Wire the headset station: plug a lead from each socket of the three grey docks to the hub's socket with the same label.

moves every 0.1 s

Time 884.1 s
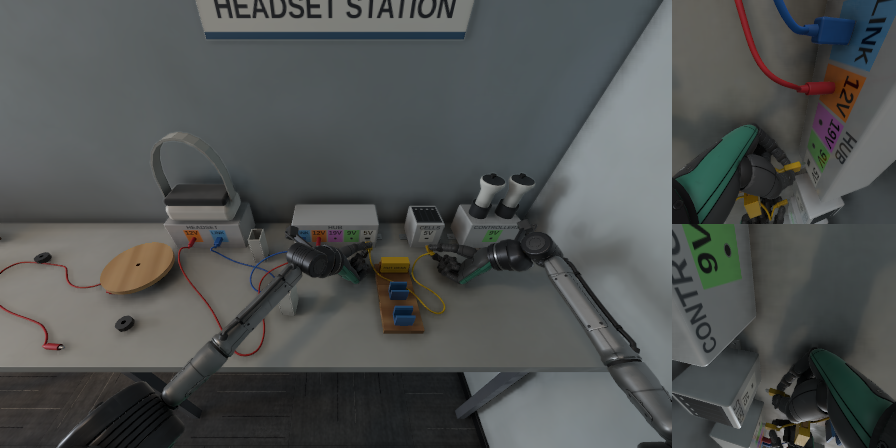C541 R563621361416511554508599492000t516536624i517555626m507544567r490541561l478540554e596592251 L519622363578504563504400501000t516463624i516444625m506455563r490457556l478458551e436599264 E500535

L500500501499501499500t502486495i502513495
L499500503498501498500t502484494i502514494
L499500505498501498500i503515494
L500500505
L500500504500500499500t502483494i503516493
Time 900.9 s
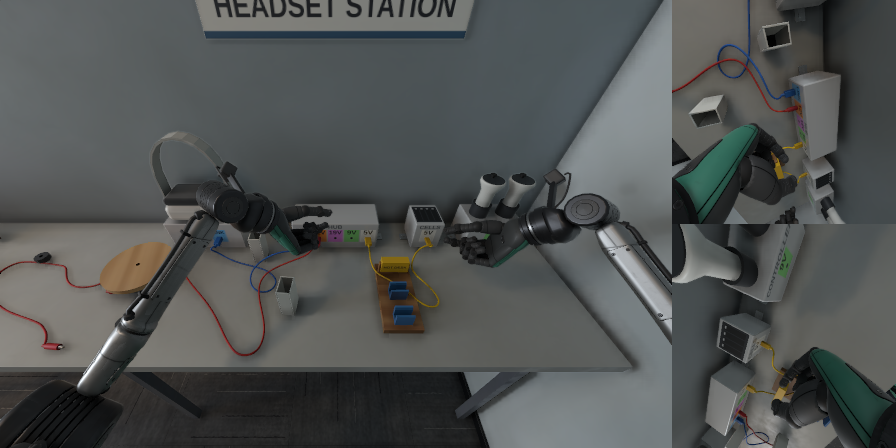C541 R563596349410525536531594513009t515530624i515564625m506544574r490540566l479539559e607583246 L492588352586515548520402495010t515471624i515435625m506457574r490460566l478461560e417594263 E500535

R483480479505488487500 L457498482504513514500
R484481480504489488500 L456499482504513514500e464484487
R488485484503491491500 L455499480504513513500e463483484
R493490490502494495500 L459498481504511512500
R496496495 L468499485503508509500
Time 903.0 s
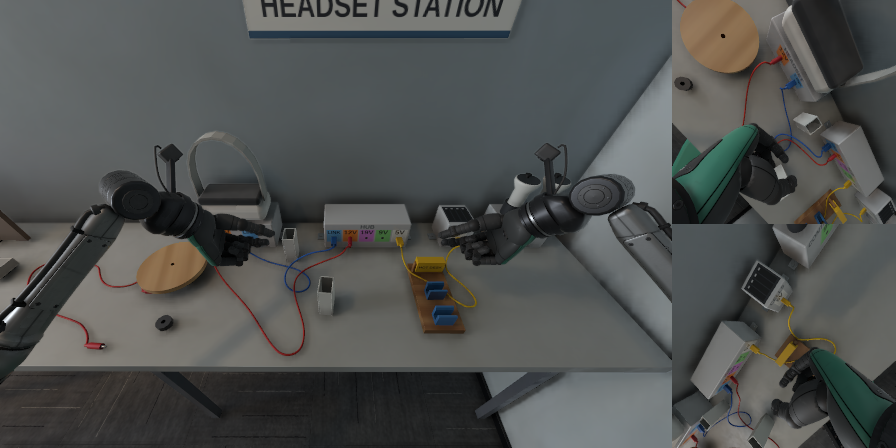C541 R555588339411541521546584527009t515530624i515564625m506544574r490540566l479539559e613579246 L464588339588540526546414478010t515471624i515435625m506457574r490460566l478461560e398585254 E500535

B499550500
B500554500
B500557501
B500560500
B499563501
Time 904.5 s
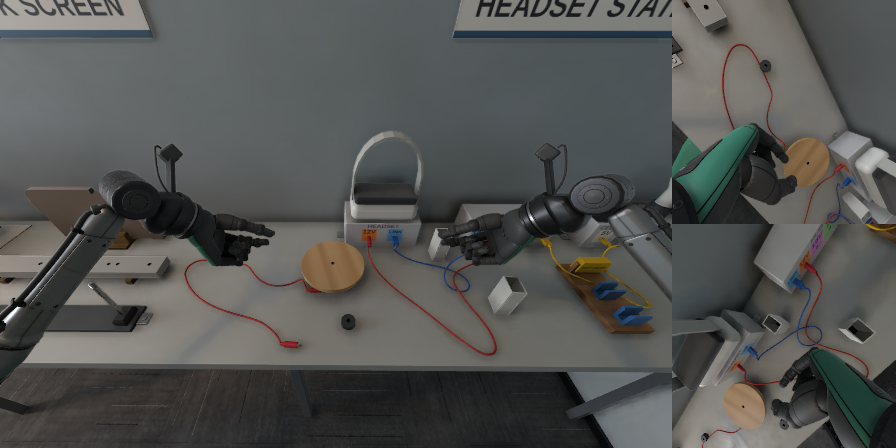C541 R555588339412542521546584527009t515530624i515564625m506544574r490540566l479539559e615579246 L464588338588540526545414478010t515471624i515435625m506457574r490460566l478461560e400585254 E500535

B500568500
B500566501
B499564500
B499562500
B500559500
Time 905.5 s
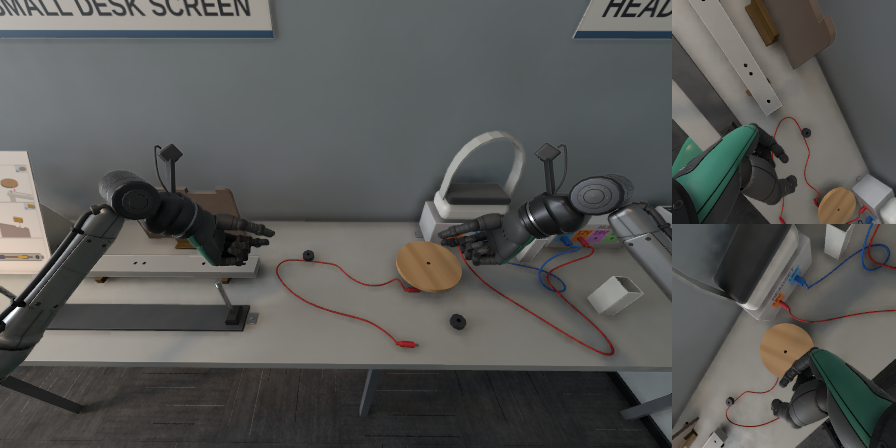C541 R555588339412542521546584527009t515530624i515564625m506544574r490540566l479539559e613579246 L464588339588540526545414478010t515471624i515435625m506457574r490460566l478461560e398585254 E500535

B499535500
B500530500
B500525500
B500519501
B500514500
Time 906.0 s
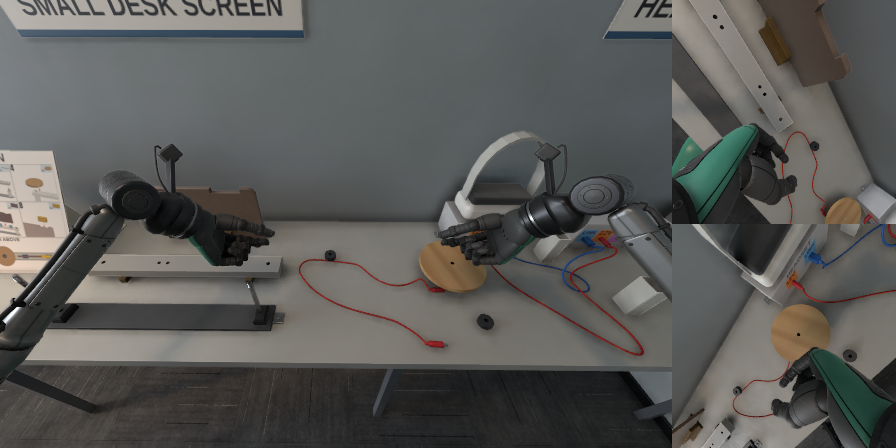C541 R555588339412542521546584527009t515530624i515564625m506544574r490540566l479539559e612579246 L464588339588539526545414478010t515471624i515435625m506457574r490460566l478461560e396585254 E500535

B500509500
hold
hold
hold
hold
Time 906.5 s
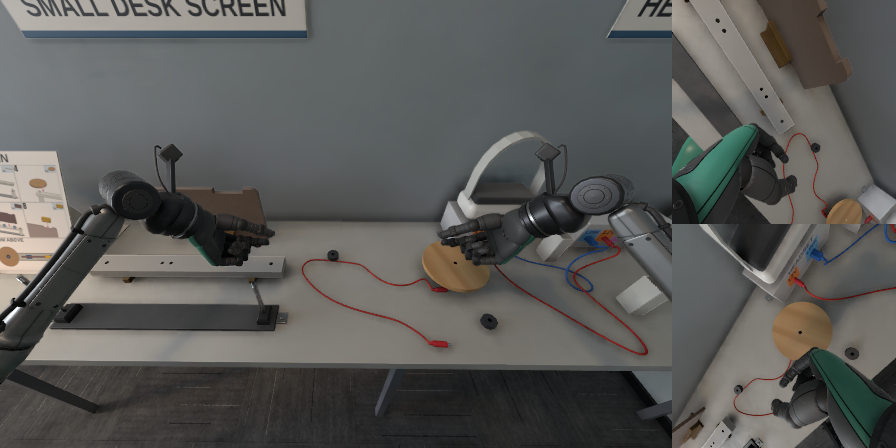C541 R555588339412541521546584527009t515530624i515564625m506544574r490540566l479539559e611579246 L464588339588540526545414478010t515471624i515435625m506457574r490460566l478461560e396585254 E500535

hold
hold
Lt500501500i500498500
Lt500509502i499488502
Lt500524502i499474502
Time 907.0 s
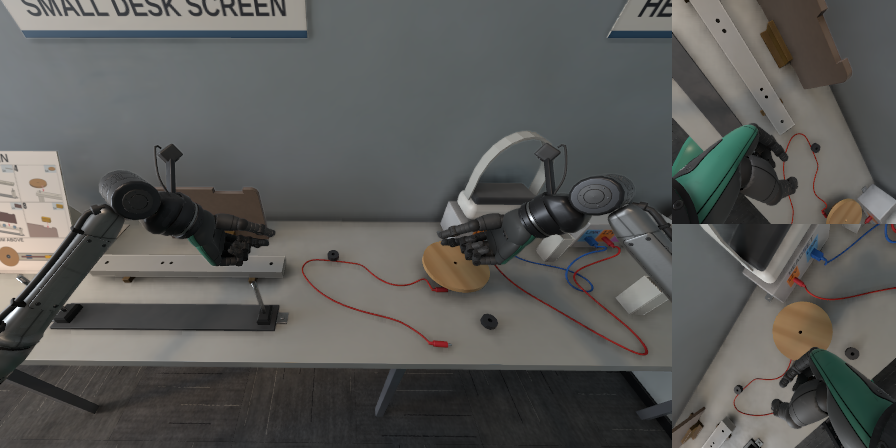C541 R555588339412541521546584527009t515530624i515564625m506544574r490540566l479539559e611579246 L464588339588540526545414478018t515476626i515428627m506457574r490460566l478461560e396585254 E500535

Lt500534500i500466499
Lt500532497i501472496
hold
hold
hold
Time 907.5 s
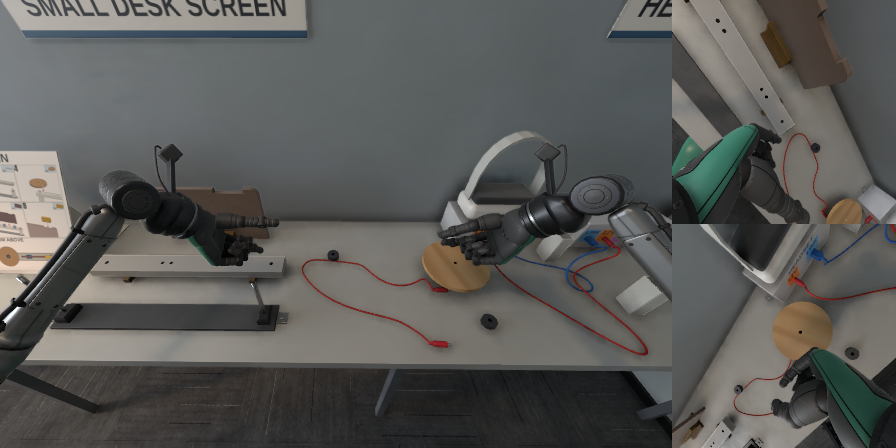C541 R555588339412541521546584527009t515530624i515564625m506544574r490540566l479539559e611579246 L464588339588540526545414478071t515512623i515395624m506457574r490460566l478461560e396585254 E500535

hold
L504500498501502501500t500490501i500505501
L509499496502504503500t500485501i499511501
L517499494503507505500t500485498i500511501
L523499491504509507500t500489493i500512495
L528499489505511508500t500488486i500513488
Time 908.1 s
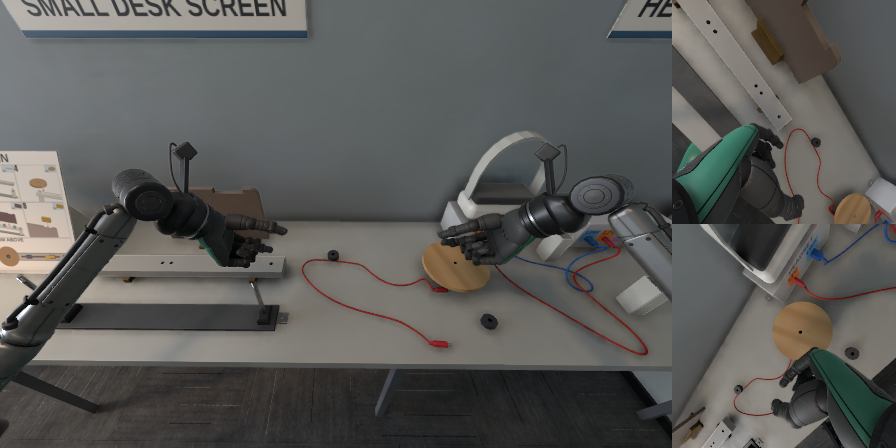C541 R555588339412542521546584527009t515530624i515564625m506544574r490540566l479539559e611579246 L470588336587544520548418470046t515495622i515409624m506457574r490460566l478461560e397584257 E500535

L530498489505513509500t501490485i501514483
L531498489506513509500t501489489i501511487
L530498489506513509500t501488495i501510494
L530499488507514508500t501490498i501510499
L530499488508515509500t501497499i501505500
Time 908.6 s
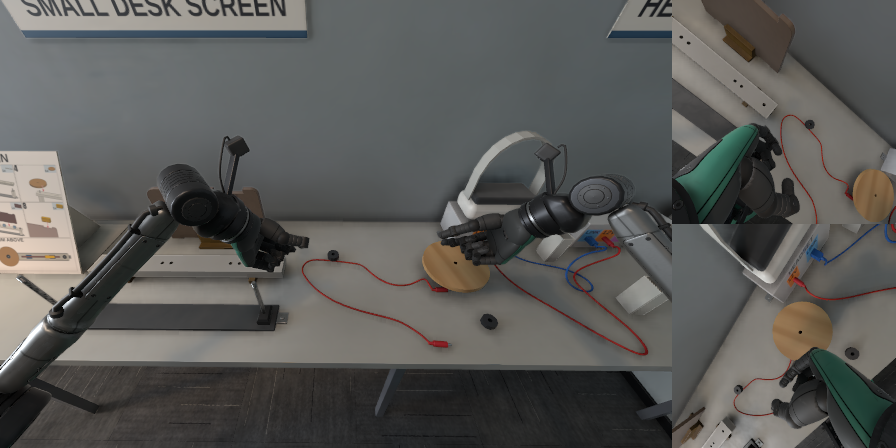C541 R555588339412542521546584527009t515530624i515564625m506544574r490540566l479539559e611579246 L485588330583556506551429451019t517477607i517429608m506457574r490460566l478461560e403584265 E500535

L530499488509515509500t501495500i501505500
L530498488509515509500t500501499i501503498r500500499l501500499
L530498488509515508500t499504500i500502500r499500500l501500500
L531498488510515508500t500499500i500501500
L531499489511515507500
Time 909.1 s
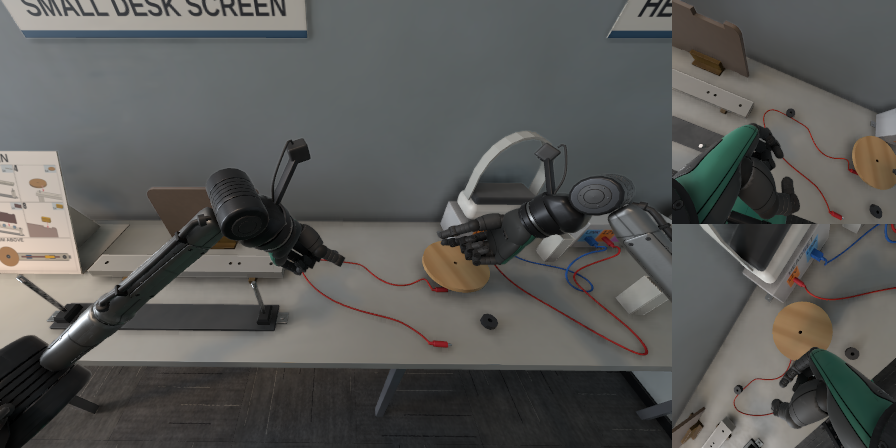C541 R555588339412542521546584527009t515530624i515564625m506544574r490540566l479539559e611579246 L500588324573568495545447428016t517477606i518433607m506457574r490460566l479461560e410583272 E500535

L530499488511515507500
L530498488511515506500t500497499i500505499r501500499l500500499
L530499487511515506500t501492497i502510496m501500497r501500497l500500498
L531503487511515505500t500499500i500501500m500500501r501500500l501500500e513496510
L531507487512515505500i499496501r500500501l500500501
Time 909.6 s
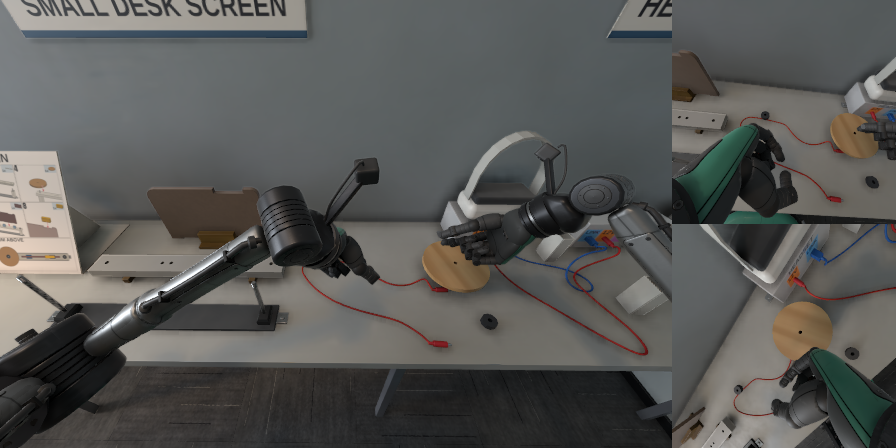C541 R555588339412542521546584527009t515530624i515564625m506544574r490540566l479539559e611579246 L515588317563577491528466410005t518469605i519440605m506457572r490460564l479461558e418582278 E500535

L531513488512515504500
L531520487511514503500
L531529487511513502500
L531536486511513502500
L532542486511513501500e510511494
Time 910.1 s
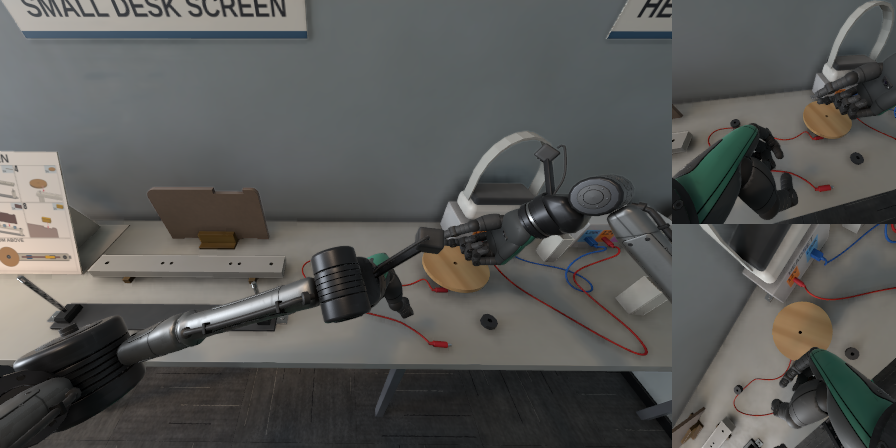C541 R555588339412542521546584527009t515530624i515564625m506544574r490540566l479539559e611579246 L529598312557582492509485402011t517472606i517434607m506457575r490460566l478461560e424585278 E500535

L531545487511512501500e510511494
L525545489509510501500
L518541492506507500500
L509532496503503500500
L503523499
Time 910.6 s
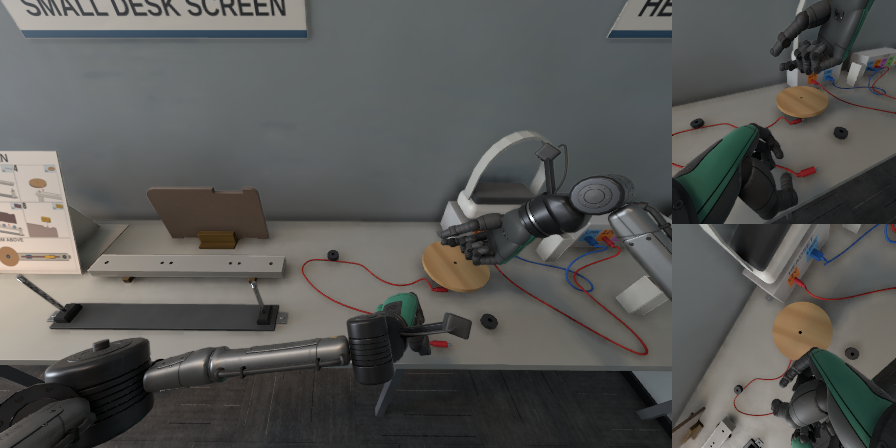C541 R555588339412541521546584527009t515530624i515564625m506544574r490540566l479539559e611579246 L541620306554584495491500400011t517472606i517434607m506457575r490460566l478461560e428590274 E500535

L500511500
hold
hold
hold
L500500500
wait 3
L503501500
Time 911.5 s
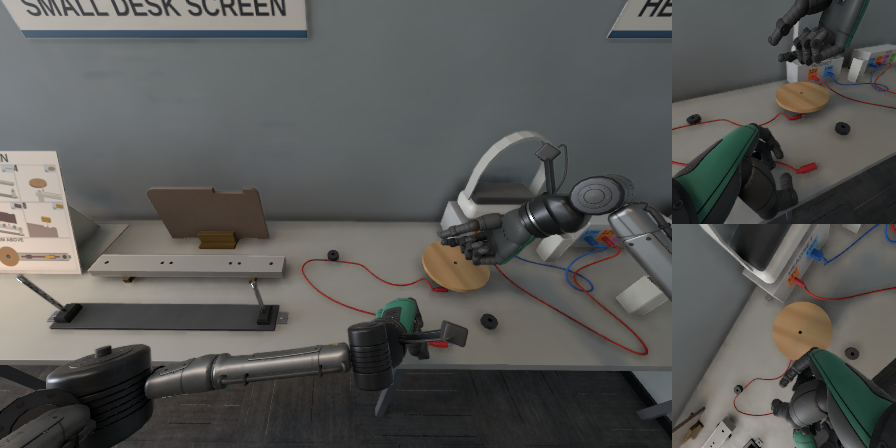C541 R555588339412541521546584527009t515530624i515564625m506544574r490540566l479539559e611579246 L542623306554584495491500400011t517472606i517434607m506457575r490460566l478461560e429591273 E500535

L508503499
L516506498500501500500e514501502
L521509497e519502502
L520511498e518503500
L514513498e513505498
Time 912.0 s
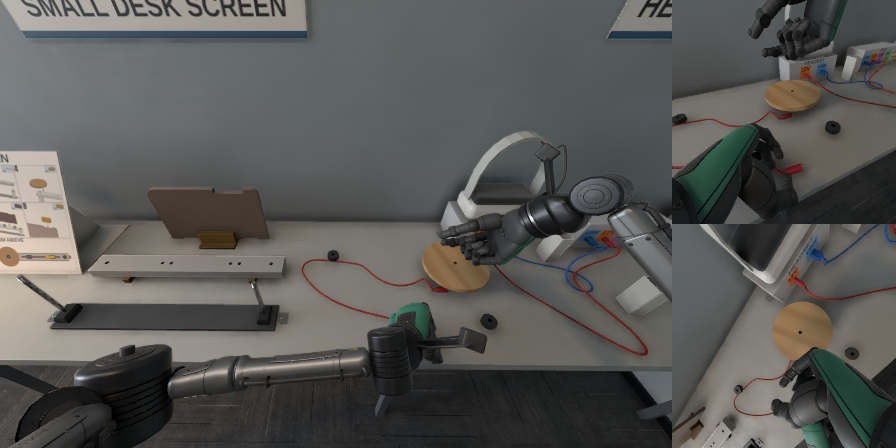C541 R555588339412542521546584527009t515530624i515564625m506544574r490540566l479539559e611579246 L549627305554584495490500400011t517472606i517434607m506457575r490460566l478461560e435592274 E500535

L507513499e507504497
L502514499e502503496
L500510500
L500506500
L500505500
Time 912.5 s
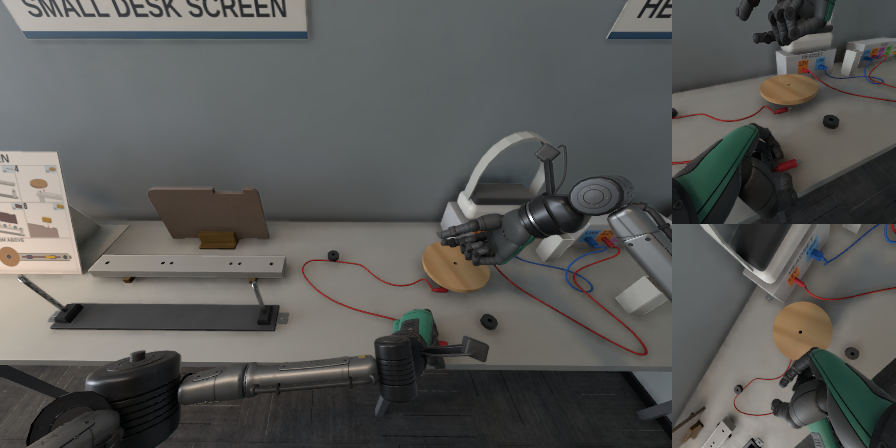C541 R555588339412542521546584527009t515530624i515564625m506544574r490540566l479539559e611579246 L551632305554584495490500400011t517472606i517434607m506457575r490460566l478461560e438593273 E500535

hold
hold
L500503499r500499501
Lt500497500i500502500
Lt500495500i500504500
Li500504500
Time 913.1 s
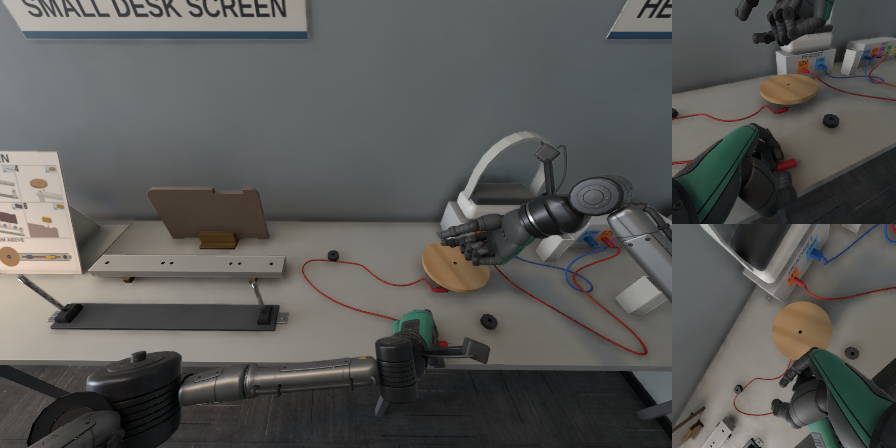C541 R555588339412541521546584527009t515530624i515564625m506544574r490540566l479539559e611579246 L551632305554584496491501400007t517469606i518436608m506457574r490460566l478461560e438593273 E500535

Li500505500
Li500505500
Lt500499500i500505500
Lt500498500i500504500
Lt500497500
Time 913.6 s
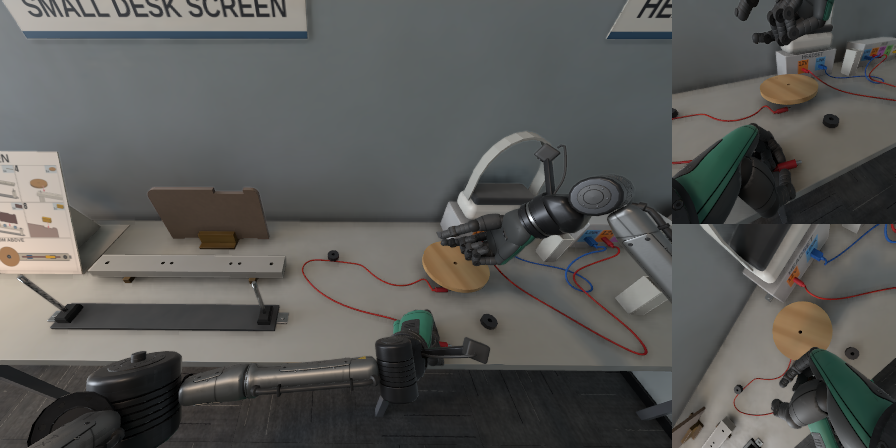C541 R555588339412541521546584527009t515530624i515564625m506544574r490540566l479539559e611579246 L551632305554584496491501400001t517466606i518442608m506457574r490460566l478461560e438593273 E500535

Lt500501500i500501500
Lt501498498i501504498m500499499r500500499l500500499
Lt501494497i501508496m500500497r500500497l501500497
Lt501492496i502509495
L500502499m500500497r500500497
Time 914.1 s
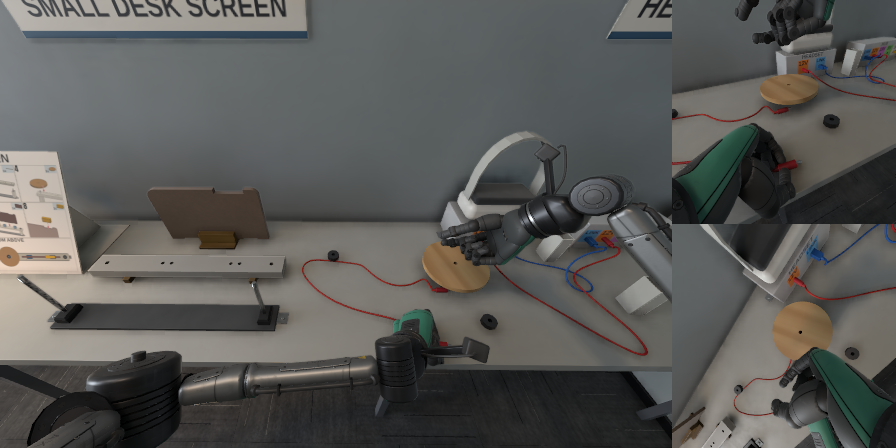C541 R555588339412542521546584527009t515530624i515564625m506544574r490540566l479539559e611579246 L551632305554584495490501400000t518465606i519444607m506457572r490460564l479461557e438593273 E500535

L500500498t501492496i502508496m500500497r500500497l501500497
L500496498i501508496m500500497
L499487499m500500497r500500497
L499479500t500493497i500507496m501500497r500500497l500500498
L500477500t500496499i501505498m500500497l500500498
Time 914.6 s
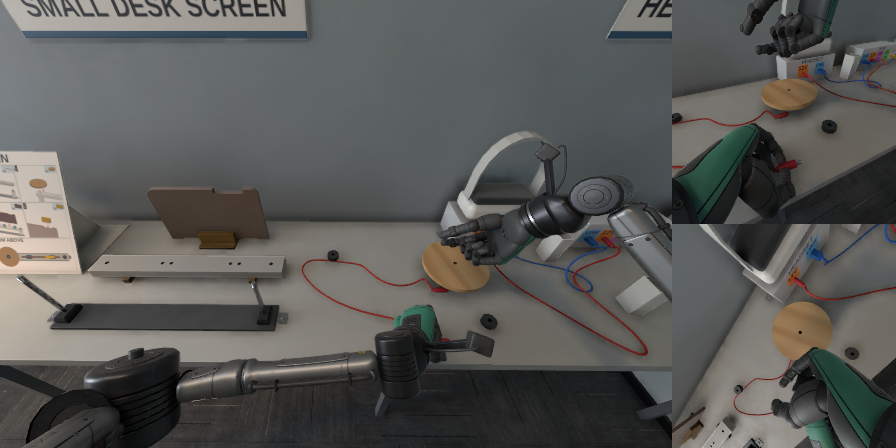C541 R555588339412541521546584527009t515530624i515564625m506544574r490540566l479539559e611579246 L551627305554584495491500400000t518465606i518444608m506457567r490460560l479461554e437593273 E500535

L500482500t500498499i501503499r500499497l500499498
L500489500m500499499r500499499l500499500
Lm500499501e499497504
Lr500500501
hold
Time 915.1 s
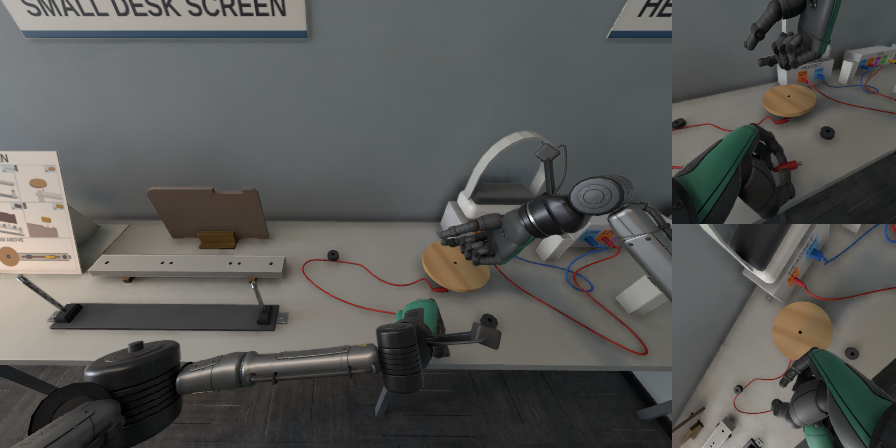C541 R555588339412541521546584527009t515530624i515564625m506544574r490540566l479539559e611579246 L551623305554584495490500400001t518465606i519444608m506456566r490459559l479460553e437591275 E500535

L500500499
Lm500500501r500500501l500500501
hold
L500500500m500500501l500500501
R501500500 L500499500m500500501
R504500500501500498500 L498492500498499499500
R510499499501501496500 L495483499496498499500r500500501l501500501
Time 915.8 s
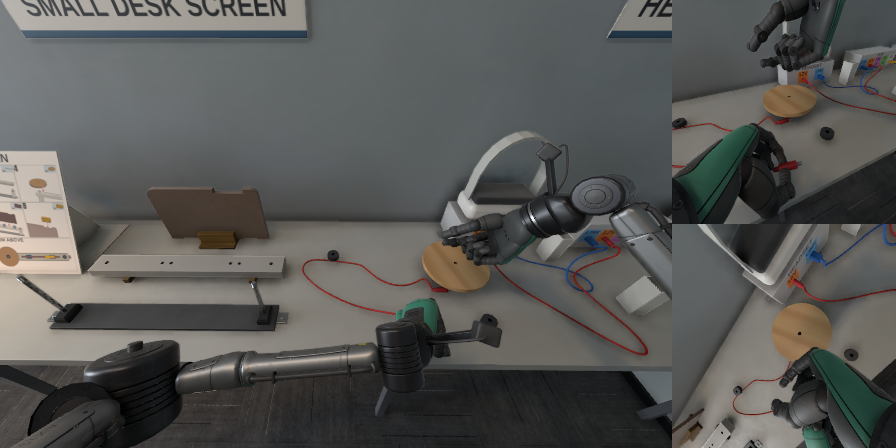C541 R556588339412543522548583528009t515530624i515564625m506544574r490540566l479539559e611579246 L550621305555583494491498400001t518465606i519444608m506456568r490459560l478460555e437591275 E500535

R520498498503501492500 L491468500491496499500
R529498498504501489500 L488456499488494498500e499491510
R536498498505502486500 L486447499485492497500m500500501e500489511
R539499498505502484500 L484445499484491497500i500502499e503490511
R541498498506502483500 L484446500484491496500e506491509
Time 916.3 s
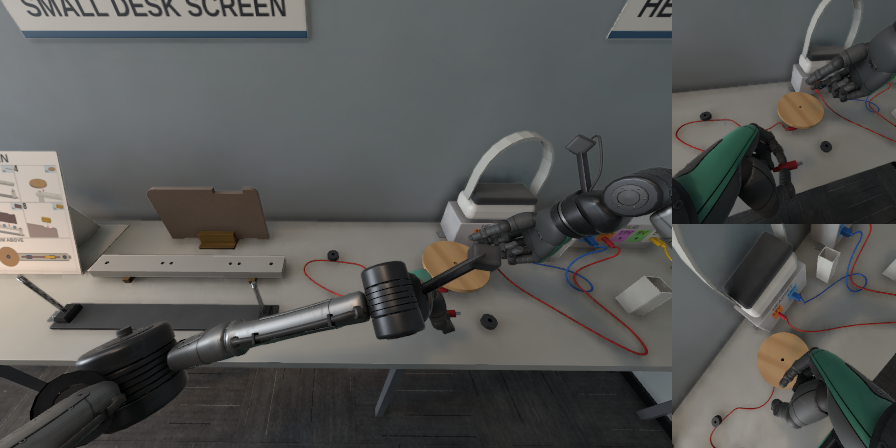C541 R573588338424559528565569532009t515530624i515564625m506544574r490540566l479539559e617572240 L544598304560578483503476403001t518465606i519444608m506456569r490459561l479460555e437587279 E500535

R541499497506502484500 L484449500484491496500t501498499e506490511
R538498497505502485500 L485452501483491495500e500480517
R533499498505502486500 L485454501483490495500e492470523
R525499499504501490500 L484455503483490494500i500503498e488466523
R516500499502501493500 L484456503483490494500e487467520
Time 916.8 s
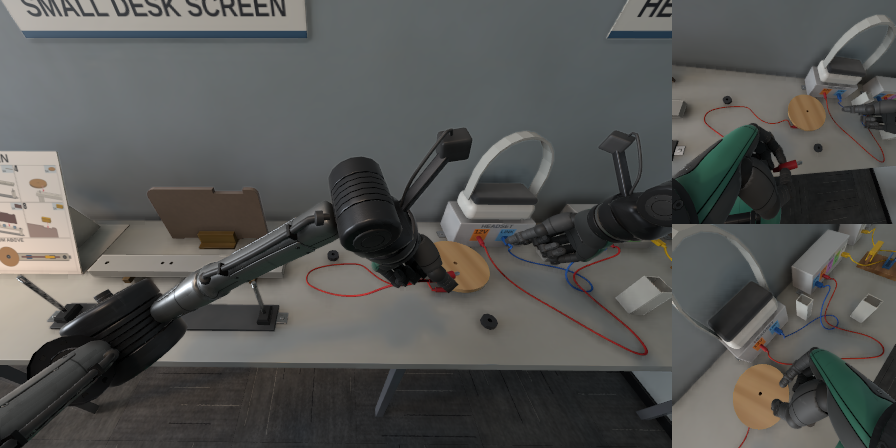C541 R589587337439571535579551535009t515530624i515564625m506544574r490540566l479539559e621567233 L537576305569567474514452413001t518465606i519444608m506456569r490459561l479460555e435577287 E500535

R508500499 L485458502484490494500e490471516
L487458503485490495500t500497499m500500499r500500499e496478511
L489460503486491495500l500500499e500482508
L491461504487492495500i501504498m500500498r500499498e497479509
L493464504488493495500l500500498e498479509
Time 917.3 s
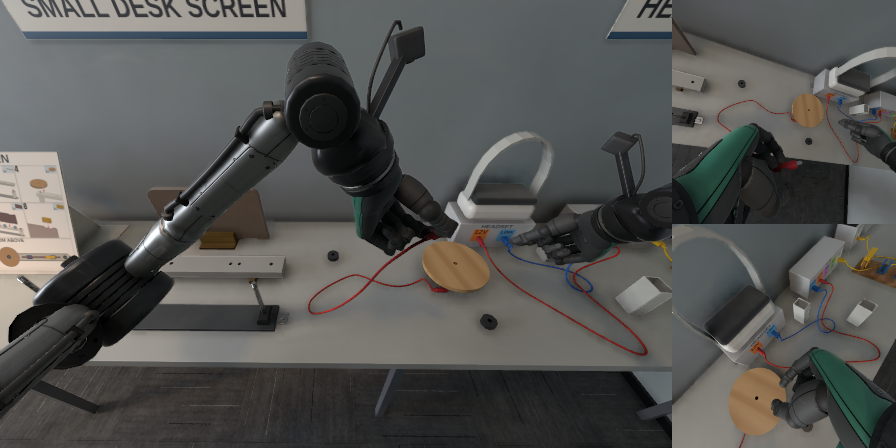C541 R591588337441573535580548535009t515530624i515564625m506544574r490540566l479539559e621566232 L532556306580553471521430431001t518466606i519444608m506456568r490459560l479460555e433565293 E500535

L495465506490493495500e497477509
L497467506491494495500e497476508
L497470506492495496500e498479506
L498477504494496497500
L499484502497497498500
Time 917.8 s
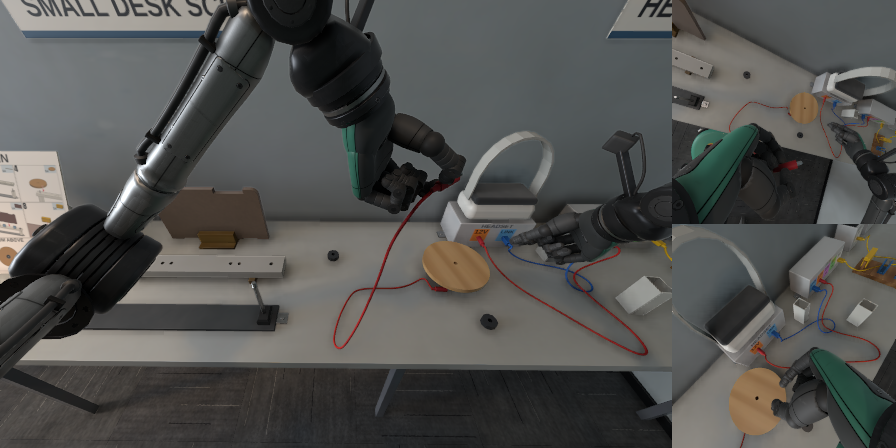C541 R591587337441573535580548535009t515530624i515564625m506544574r490540566l479539559e621566232 L530539309587542472522419446001t518466606i519444608m506456567r490458559l479460553e432555297 E500535

hold
L500498500499500499500
hold
L500499500500500500500i500503499l500500501
hold
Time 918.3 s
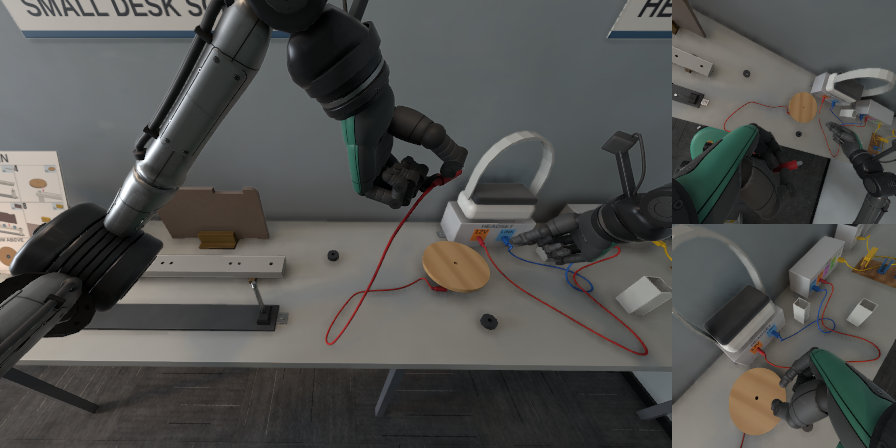C541 R591588337441573535580548535009t515530624i515564625m506544574r490540566l479539559e621566232 L530538309587541472521418447001t518466606i519444608m506456567r490458559l479460553e433554297 E500535

hold
hold
Lt500498499m500500501r500501501
Li500502498l500500501
Li500502499m500500502r500501502
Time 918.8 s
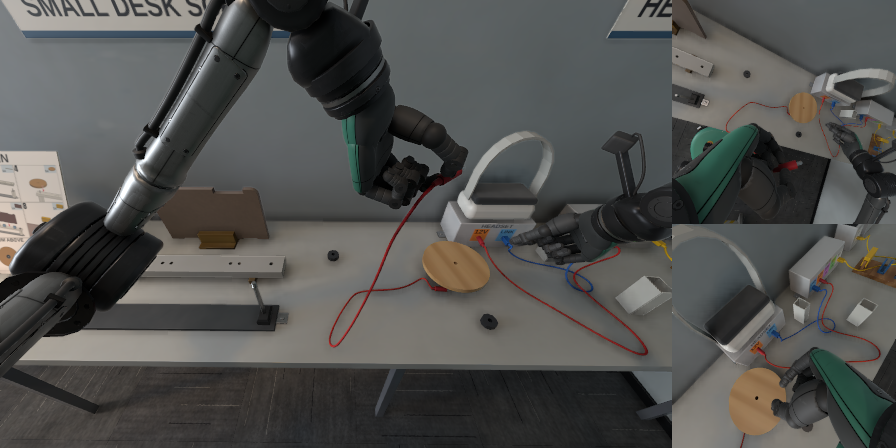C541 R591588337441573535580548535009t515530624i515564625m506544574r490540566l479539559e621566232 L530538309587541473522418446001t518466606i518444608m506456567r490459560l478460554e433554297 E500535

R500500501 Lm500500502l500500502
hold
Lt501497499i501503498l501500500
Lm500500499r499500499
hold
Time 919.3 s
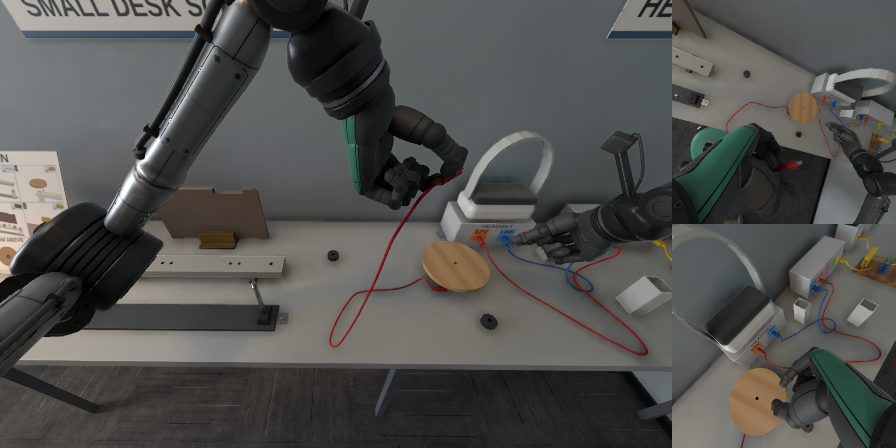C541 R591588337441573535580548535009t515530624i515564625m506544574r490540566l479539559e621566232 L530538309587541473522418446001t518465606i519444608m506456569r490459561l479460556e433554297 E500535

Lt500497499
L498496500500500499500i500504498m500500499r500499499l500500499
L496490502501499498500
L491478505503498495500m500500499r500499499l500500499
L486464507506496493500
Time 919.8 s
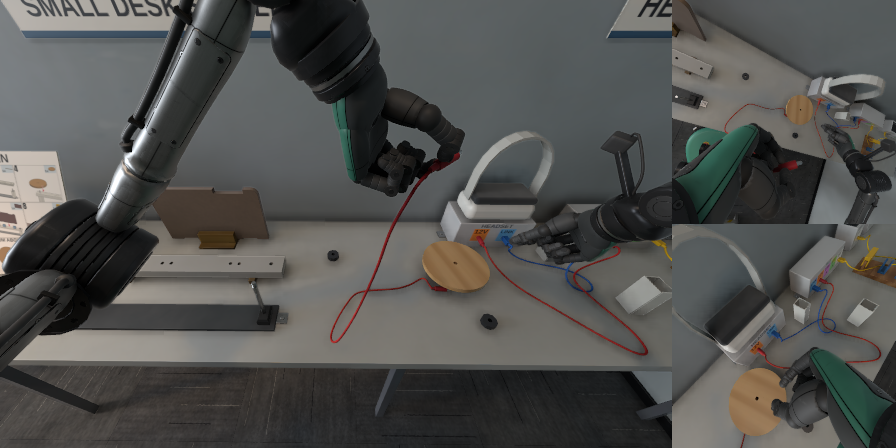C541 R591588337441573535580548535009t515530624i515564625m506544574r490540566l479539559e621566232 L528532310589538475519419445001t518465606i518444608m506456567r490458560l478460554e432553297 E500535

L482453509507495490500
R500499499 L481448510508495489500
L481447511508495488500
L481447511508495489500i501503498
R500500500 L481447511507494489500
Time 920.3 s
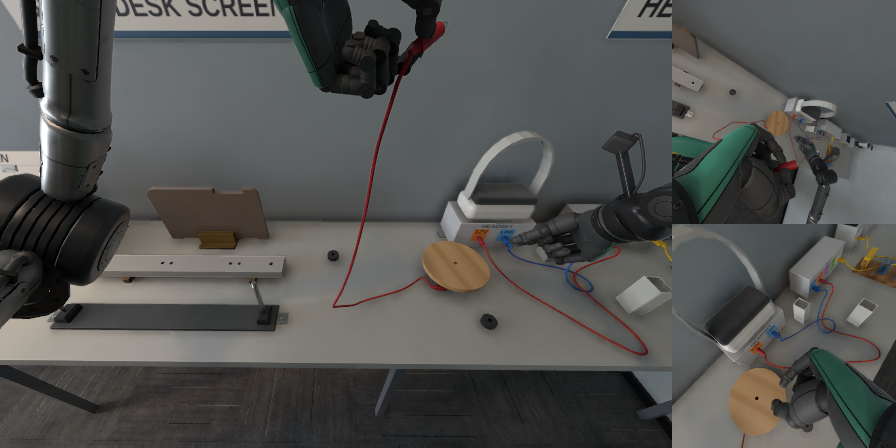C541 R591588337441573535580548535009t515530624i515564625m506544574r490540566l479539559e621566232 L519505316597523488510424435000t518465606i519444608m506456567r490458560l478460554e428545298 E500535

L482448511507494489500
L484449511507495489500
L486450511507495490500i500504498
L488451511507495491500
L490452511507495492500r500500499
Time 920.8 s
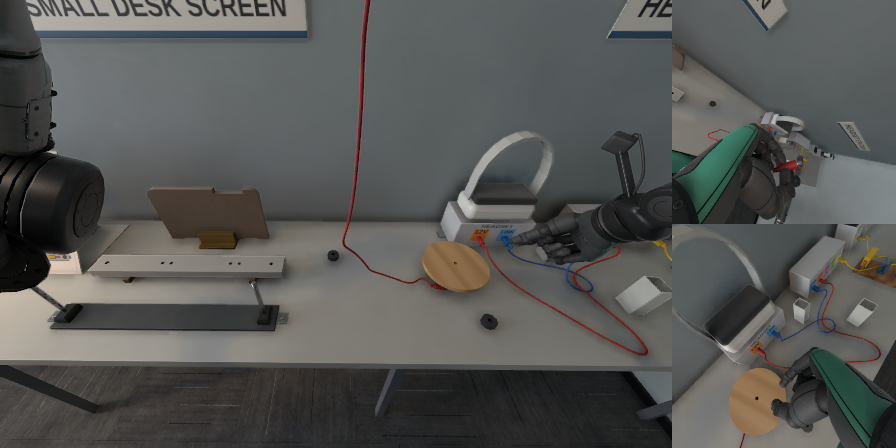C541 R591588337441573535580548535009t515530624i515564625m506544574r490540566l479539559e621566232 L511480323600507499504432427000t518465606i518444608m506456567r490458560l478460554e427535298 E500535

L492454511506496493500m500500499
L494457511505496494500
L497460511505496495500
L499463510505496495500
L503466509504496496500
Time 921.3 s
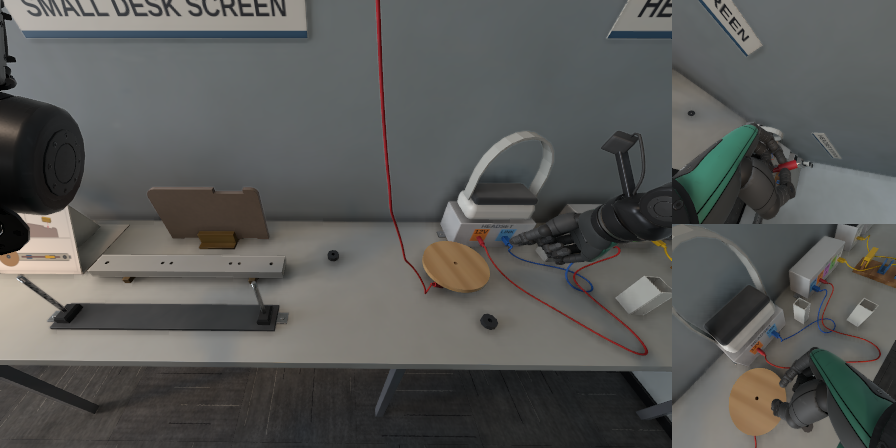C541 R591588337441573535580548535009t515530624i515564625m506544574r490540566l479539559e621566232 L509461328600499505503437422000t518465606i519444608m506456566r490458559l478460554e430523297 E500535

L506469509503496496500m500500501e505477496
L508472508503496497500e501474493
L508474509502496497500e503475493
L508475509502497498500e506478493
L510474508502497498500e505476491
